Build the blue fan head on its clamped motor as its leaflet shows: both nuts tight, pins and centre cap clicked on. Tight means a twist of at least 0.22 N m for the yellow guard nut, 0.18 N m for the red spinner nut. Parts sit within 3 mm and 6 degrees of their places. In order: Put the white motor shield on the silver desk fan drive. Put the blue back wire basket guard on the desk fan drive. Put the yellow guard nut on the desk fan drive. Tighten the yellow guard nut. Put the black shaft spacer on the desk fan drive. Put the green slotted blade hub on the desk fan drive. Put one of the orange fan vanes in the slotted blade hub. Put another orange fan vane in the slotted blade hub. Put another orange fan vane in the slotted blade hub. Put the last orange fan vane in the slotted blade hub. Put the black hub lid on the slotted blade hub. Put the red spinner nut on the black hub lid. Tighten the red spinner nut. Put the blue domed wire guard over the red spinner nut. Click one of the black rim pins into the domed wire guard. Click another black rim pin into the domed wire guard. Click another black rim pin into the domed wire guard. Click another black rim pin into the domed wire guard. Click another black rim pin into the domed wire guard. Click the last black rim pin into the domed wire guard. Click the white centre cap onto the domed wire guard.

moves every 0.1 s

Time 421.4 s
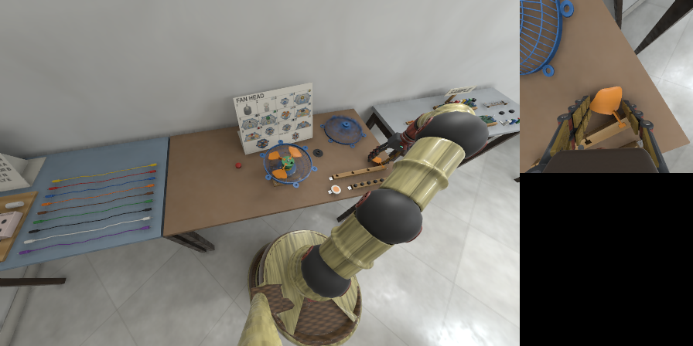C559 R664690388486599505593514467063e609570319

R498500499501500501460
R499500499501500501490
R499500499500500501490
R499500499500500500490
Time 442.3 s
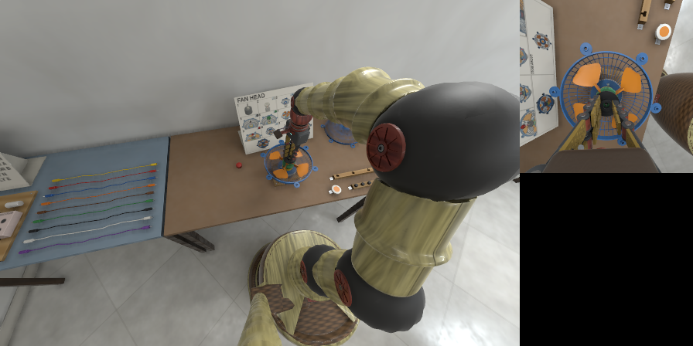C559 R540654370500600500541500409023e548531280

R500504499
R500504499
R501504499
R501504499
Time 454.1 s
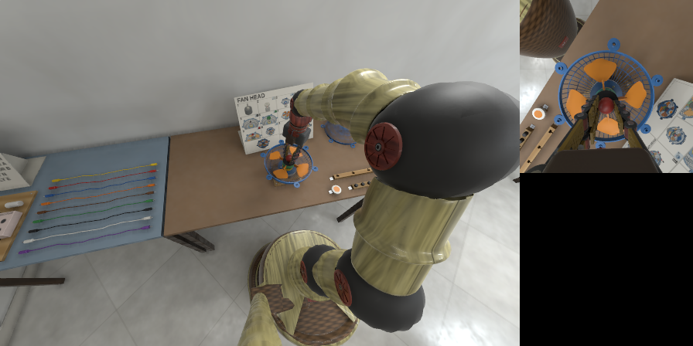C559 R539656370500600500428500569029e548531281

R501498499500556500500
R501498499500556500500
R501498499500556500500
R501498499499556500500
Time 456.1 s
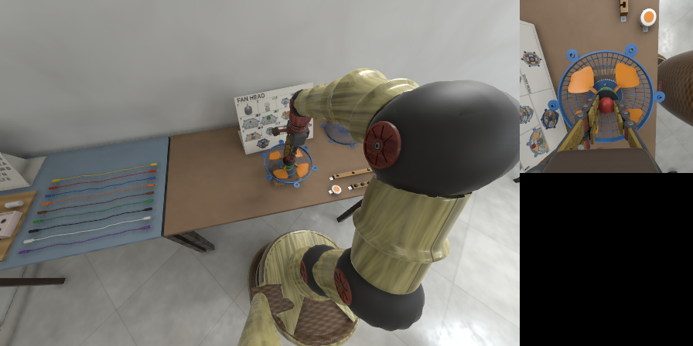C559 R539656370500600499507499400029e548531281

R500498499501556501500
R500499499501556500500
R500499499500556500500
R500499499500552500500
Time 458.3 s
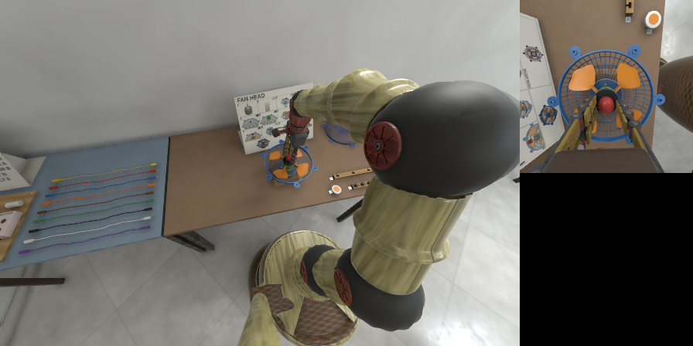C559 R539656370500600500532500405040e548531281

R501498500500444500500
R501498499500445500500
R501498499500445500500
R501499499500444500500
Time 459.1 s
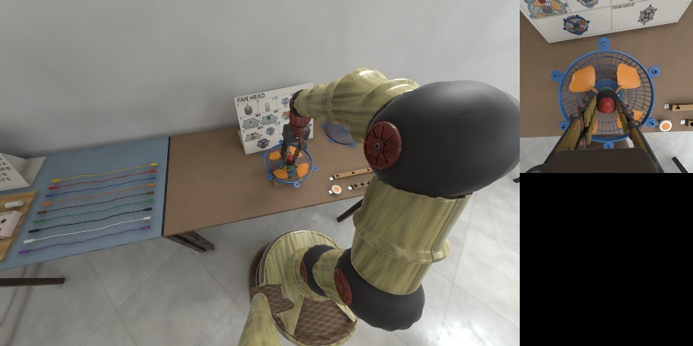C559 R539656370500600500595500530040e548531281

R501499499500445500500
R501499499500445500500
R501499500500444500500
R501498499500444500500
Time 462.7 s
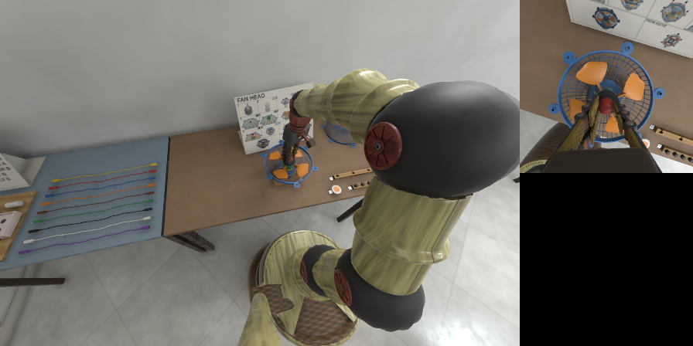C559 R539656370501600500587499550029e548531281

R500499498499556501500
R500499498499556501500
R500499498500556501500
R500499498500555501500
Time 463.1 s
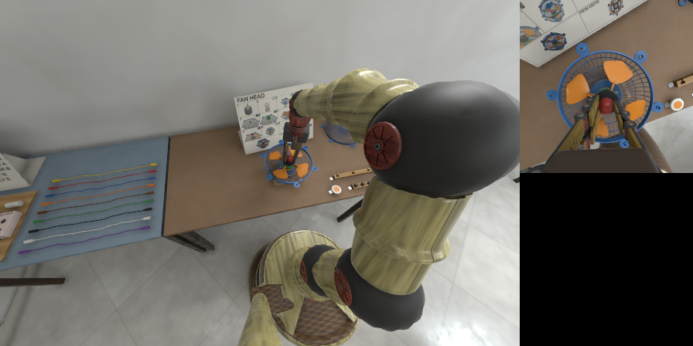C559 R539656370501600500597499475029e547531281

R500499498500555501500
R500499498500556502500
R500499498500556502500
R499499499500556501500
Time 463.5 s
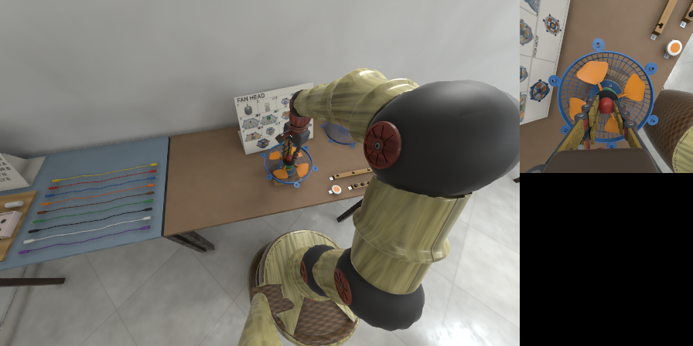C559 R540656369501600500553499415029e548531281

R499499499500556501500
R499499499501556501500
R499499499501556501500
R499499499501556501500
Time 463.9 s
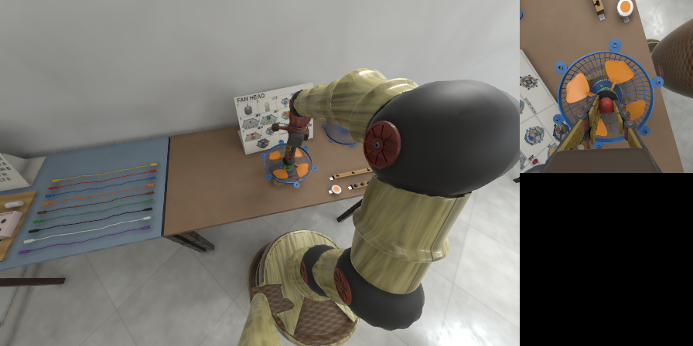C559 R539656370501600499488500401029e547531281

R500499500501556501500
R500499500501556501500
R500499500501545500500
R500498500501524500500
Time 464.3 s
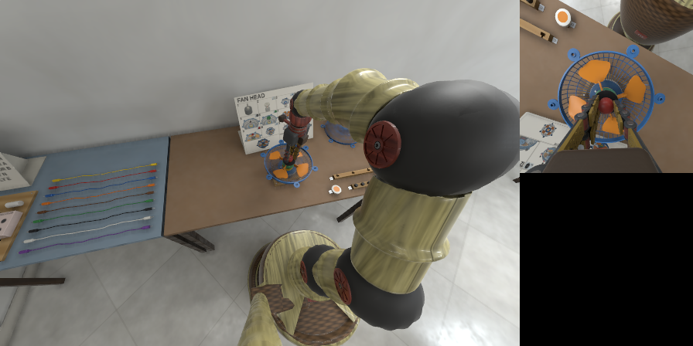C559 R539656370500600500422500438029e548531282

hold
hold
R500498500501500500511
hold
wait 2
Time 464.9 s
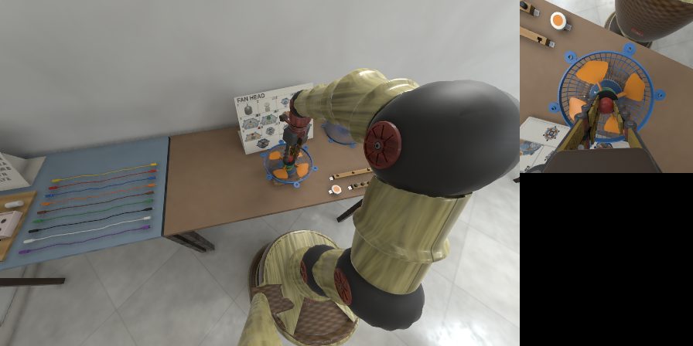C559 R539656370500600500420500440029e548531281

hold
hold
R501499499500496500500
R501499499500478500500
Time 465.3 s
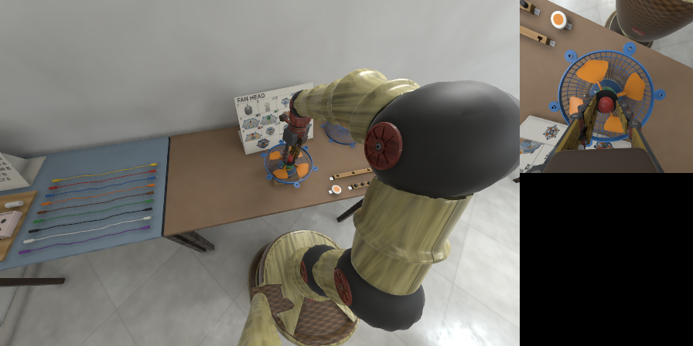C559 R539656370500600500421500438040e548531281

R501499499500458500500
R501498499500447500500
R501498499500445500500
R501498499500444500500
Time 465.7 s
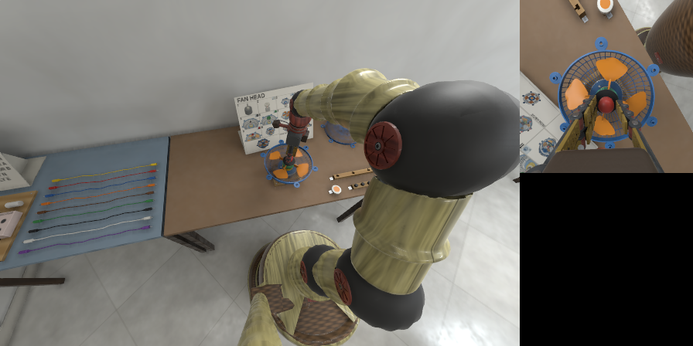C559 R539656370500600500475500403040e548531281

R501499499500444500500
R501499499500444500500
R501499499500444500500
R501499499500444500500
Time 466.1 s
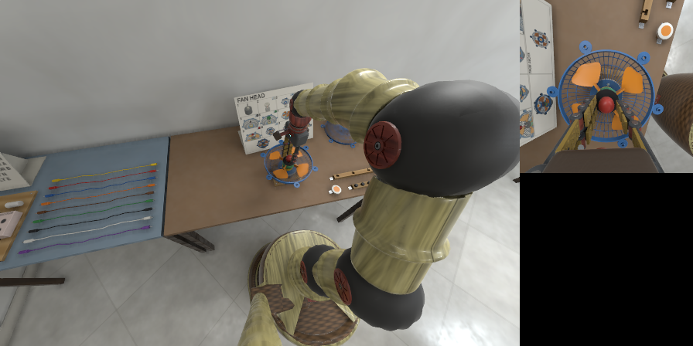C559 R539656370500600500541500409040e548531281

R501499499500445500500
R501498499500445500500
R501498499500444500500
R501498499501444500500
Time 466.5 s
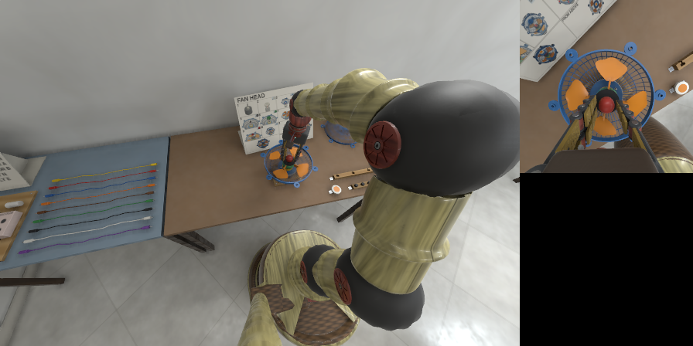C559 R539656370500600500596500472040e548531281

R501499499501444500500
R501499499500444500500
R501499500500444500500
R501498500500445500500
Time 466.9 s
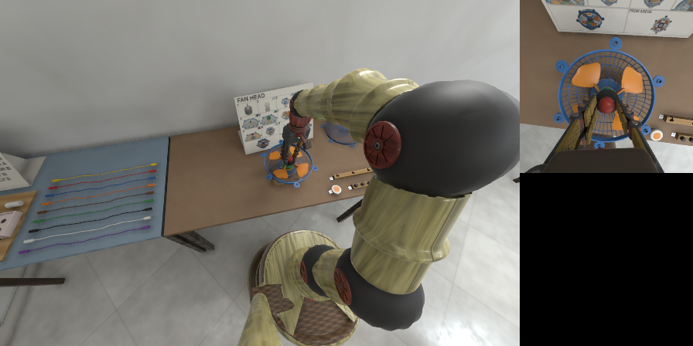C559 R539656370500600500588500548040e548531281

R501498499500445500500
R501498499500444500500
R501499499501444500500
R501499499501444500500
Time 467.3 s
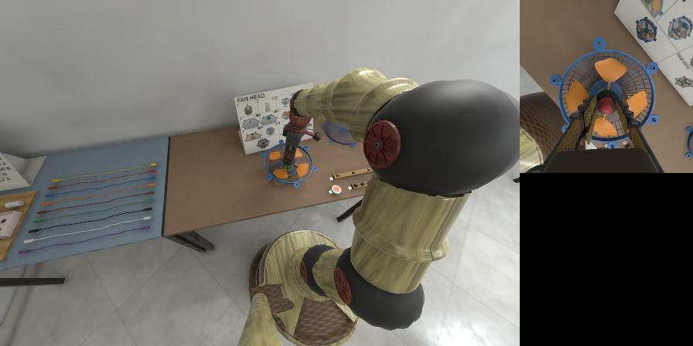C559 R539656370500600500530500595040e548531281

R501499499501444500500
R501498499500444500500
R501498499500445500500
R501499499500445500500
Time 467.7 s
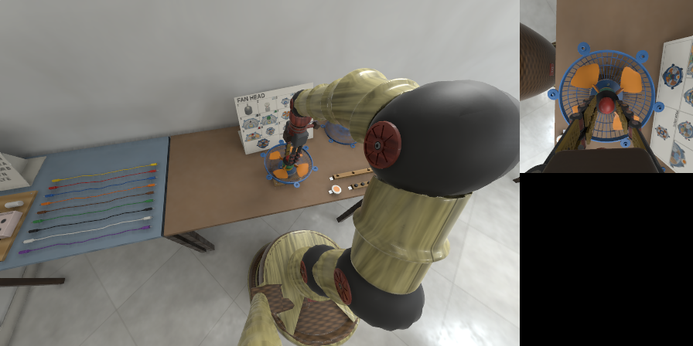C559 R539656370500600500455500589040e548531281

R500499499501448500500
R500499499501465500500
R501498499
hold
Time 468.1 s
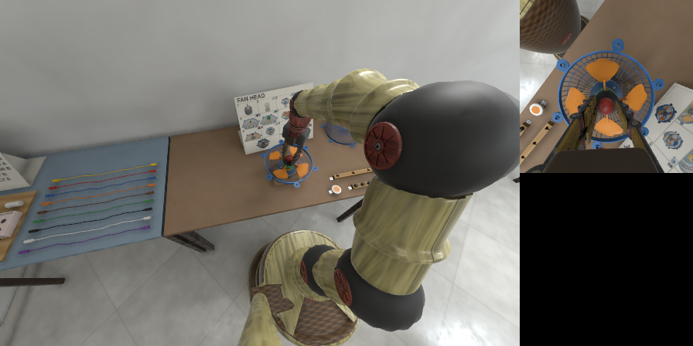C559 R539656370500600500417500556040e548531281

R501498499500500500460
hold
hold
hold
hold
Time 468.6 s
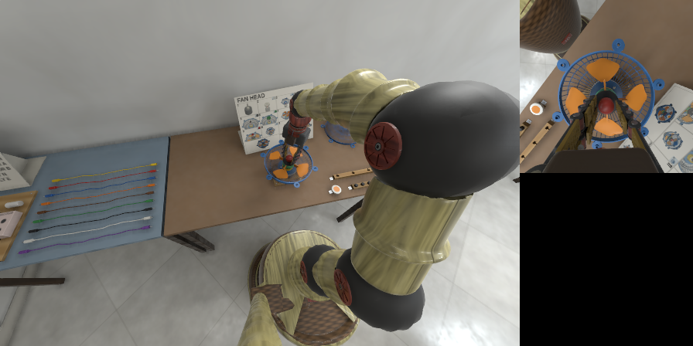C559 R539656370500600500417500556036e548531281

hold
R501499500
hold
hold
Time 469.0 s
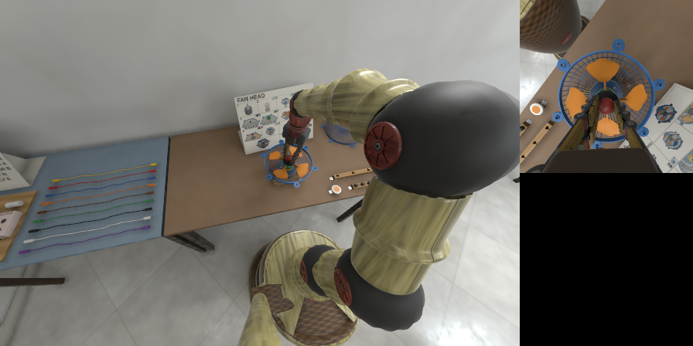C559 R539656370500600500417500556030e548531281

hold
R501499500500504500500
R501499500500522500500
R501499500500541500500
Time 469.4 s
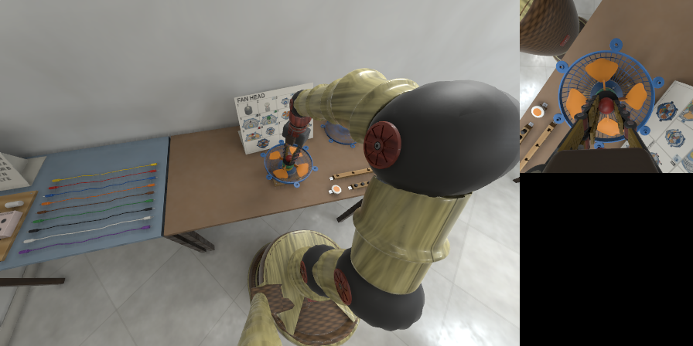C559 R539656370500600500424500565029e548531282

R501499500500553500500
R501499499500556500500
R501499499500557500500
R501499499500557500500
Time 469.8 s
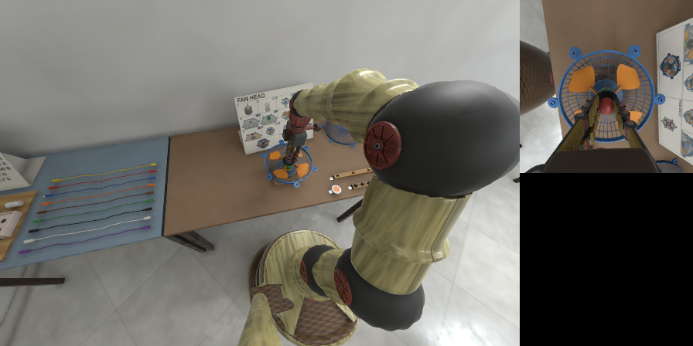C559 R539656370500600500488500599029e548531281

R501499499500556501500
R501499499500556501500
R501499499500556501500
R501499498500556500500
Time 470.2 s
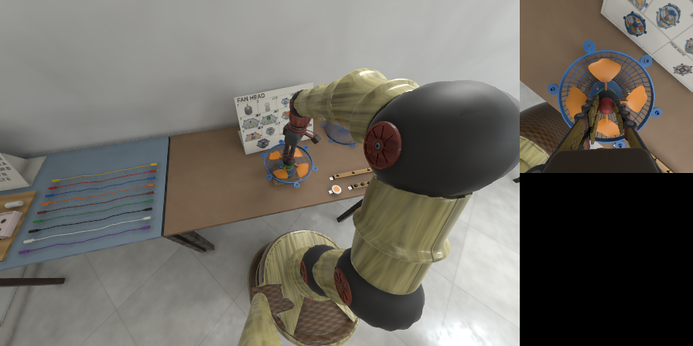C559 R539656370500600500561500579029e548531281

R501499498499556500500
R501499498499556501500
R501499498500556501500
R501499498500556501500
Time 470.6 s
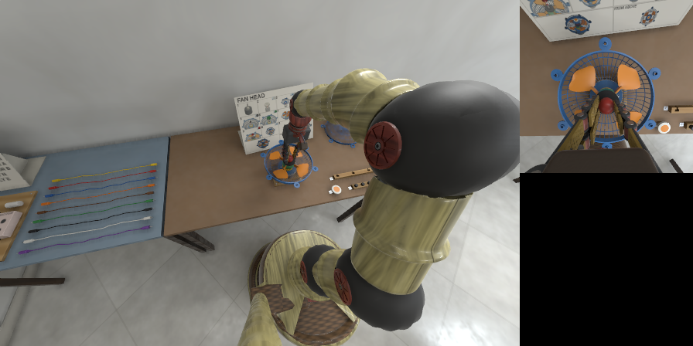C559 R539656370500600500599500514029e548531281

R500499498499556501500
R500499498499555501500
R500499498499555501500
R500499498500556501500
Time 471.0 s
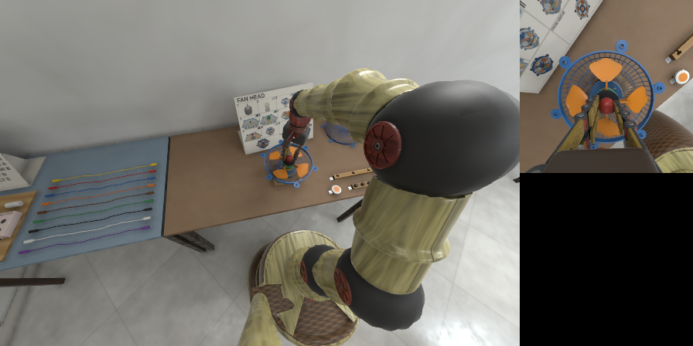C559 R539656370501600500581500441029e547531281

R500499498500556501500
R500499498500556501500
R500499498500556501500
R500499499500556501500
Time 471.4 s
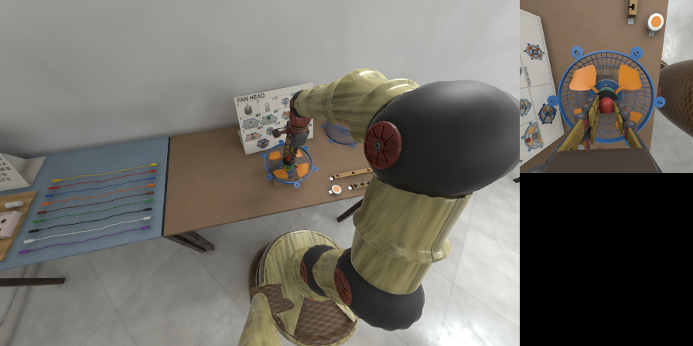C559 R540656370500600500517500401029e548531281

R500499499500556501500
R500499499500556501500
R500499499500556500500
R500499499500552500500
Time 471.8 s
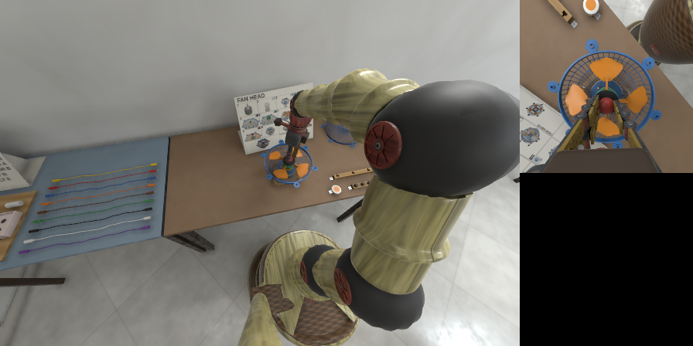C559 R539656370500600500443500418029e548531281

R500499499500534500500
R500499499500515501500
hold
hold
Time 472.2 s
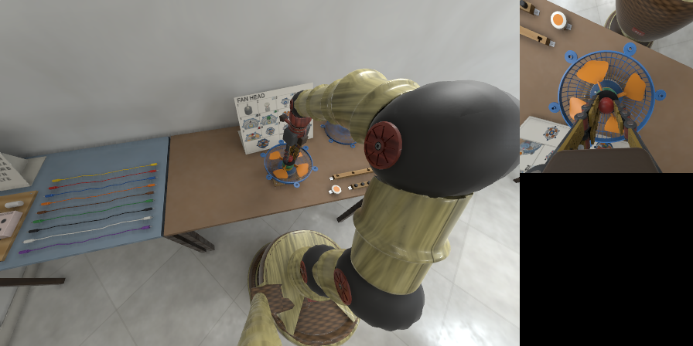C559 R539656370500600500420500439029e548531281

R500499499500500500511
hold
hold
hold
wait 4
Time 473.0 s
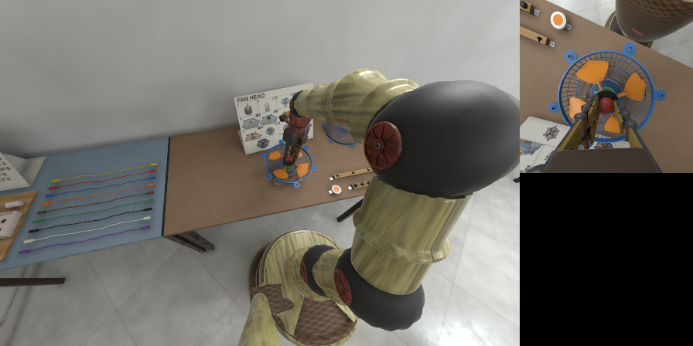C559 R539656370500600500420500439033e548531281

hold
hold
R501498500500496500500
R501498500500478500500
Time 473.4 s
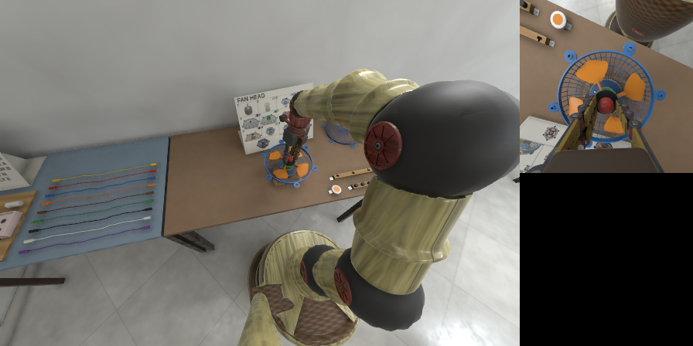C559 R539656370500600500421500438040e548531281

R501498499500458500500
R501499499500447500500
R501499499500445500500
R501499499500444500500
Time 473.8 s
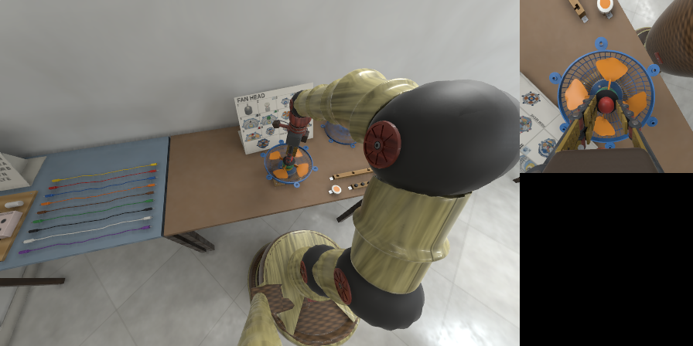C559 R539656370500600500475500403040e548531281

R501498499500444500500
R501498499500444500500
R501498499500444500500
R501499499500444500500
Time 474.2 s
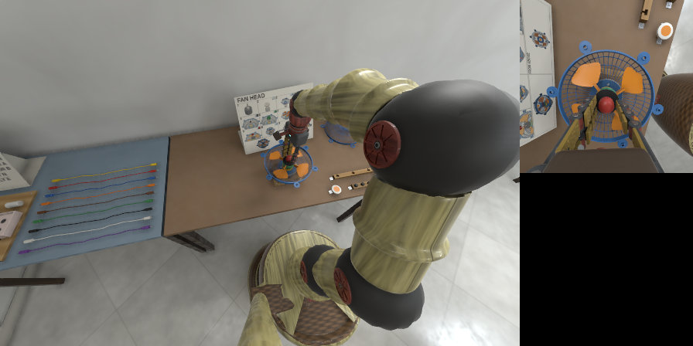C559 R539656370500600500550500413040e548531281

R501499499500445500500
R501499499500445500500
R501498499500444500500
R501498499500444500500
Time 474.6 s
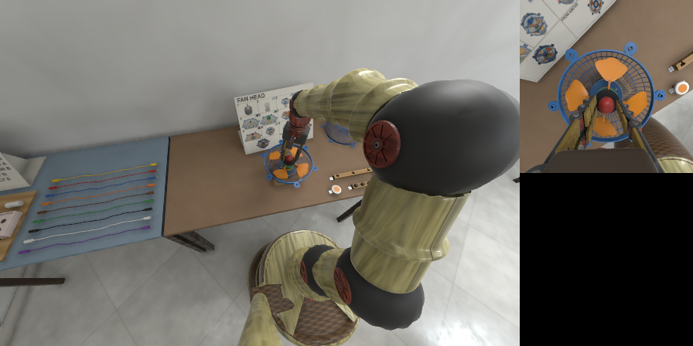C559 R539656370500600500596499472040e548531281

R501498499501444500500
R501499499501444500500
R501499499500444500500
R501499500500445500500
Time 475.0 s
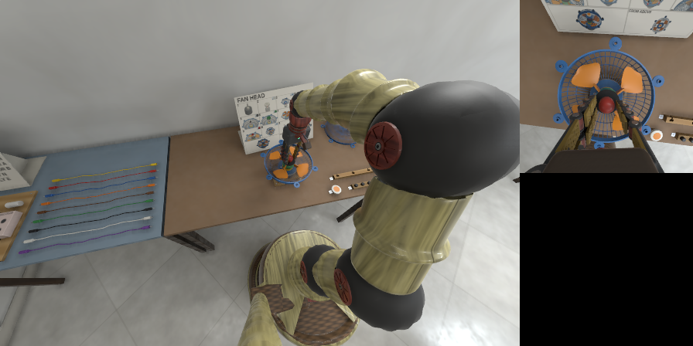C559 R539656370500600500588500548040e548531281

R501498500500445500500
R501498499500444500500
R501498499500444500500
R500499499500444500500
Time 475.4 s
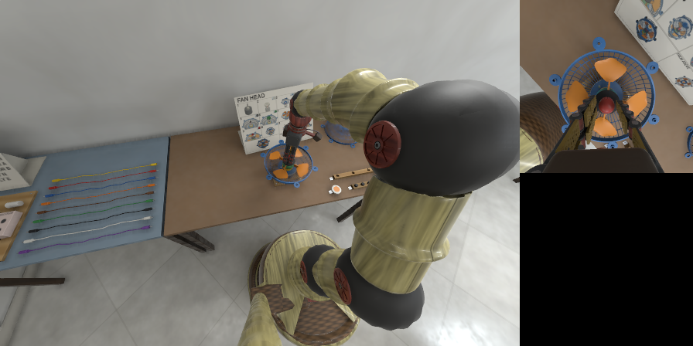C559 R539656370500600500530500595040e548531281

R500499499501444500500
R501499499501444500500
R501498499501445500500
R501498499500445500500
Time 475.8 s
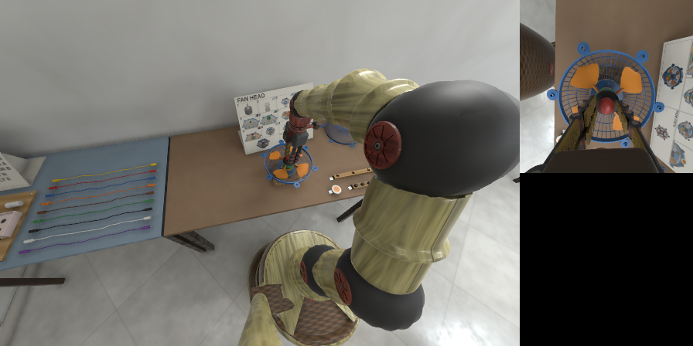C559 R539656370500600500455500589040e548531281

R501499499500448500500
R501499499500465500500
hold
hold
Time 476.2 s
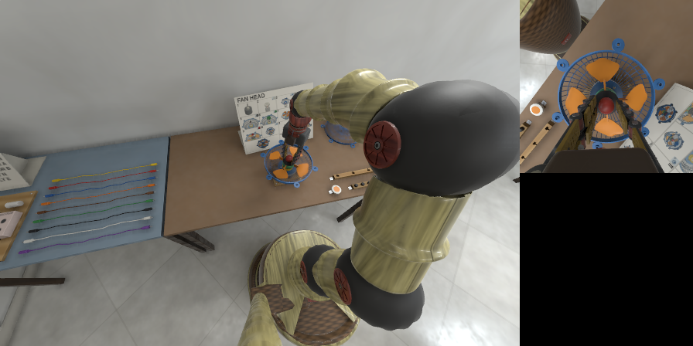C559 R539656370500600500417500556040e548531281

R501498499500500500460
hold
hold
hold
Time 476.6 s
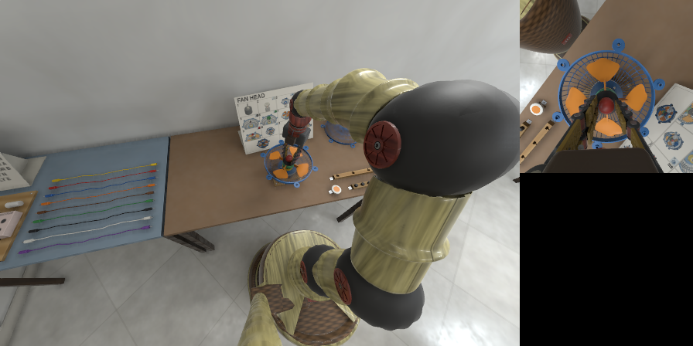C559 R539656370500600500417500556036e548531281

hold
R501499499
hold
hold
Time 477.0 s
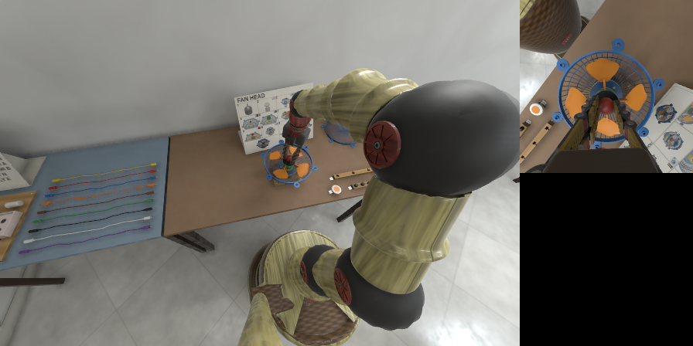C559 R539656370500600500417500556030e548531281

R501499499500504500500
R501499499500521500500
R501499499500541500500
R501499499500553500500
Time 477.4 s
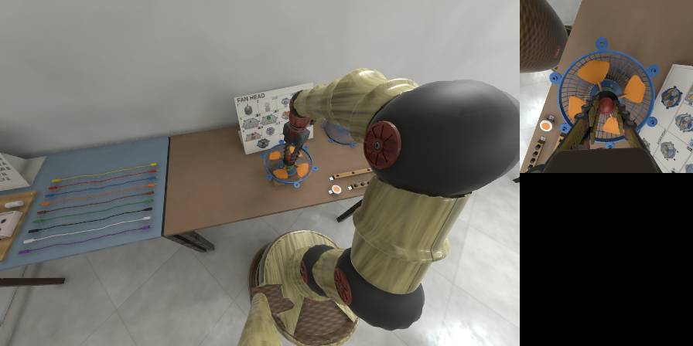C559 R539656370500600500443500582029e548531281

R501499499500556500500
R501499499500556500500
R501499498500556500500
R501499498500556500500
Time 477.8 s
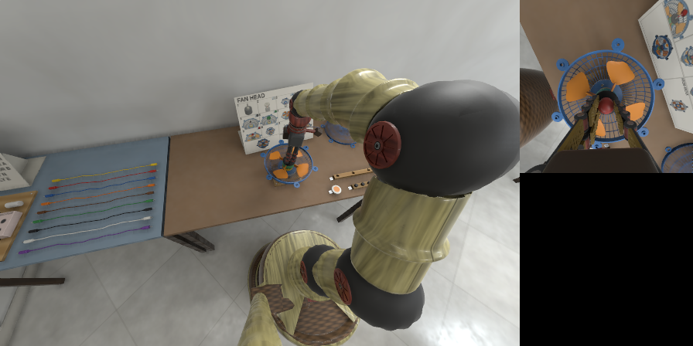C559 R539656370500600500517500599029e548531281

R501499498500556501500
R501499498500556501500
R501499498500556501500
R501499498499556500500
